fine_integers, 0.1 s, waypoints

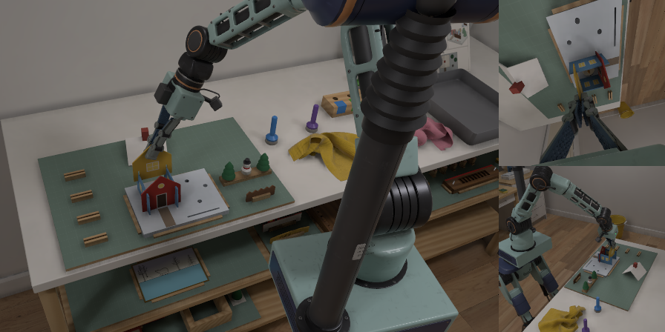R 433 346 146, -8 45 -89, -99 -17 0, 2. Base. Camera -451 427 884, 71 -26 -66, -27 -96 8
43327,34611,14552,-21357,17956,5143,181,0,0,0

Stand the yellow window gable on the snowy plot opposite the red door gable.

43314,34584,13535,-21403,17958,5158,3,26,-34,3
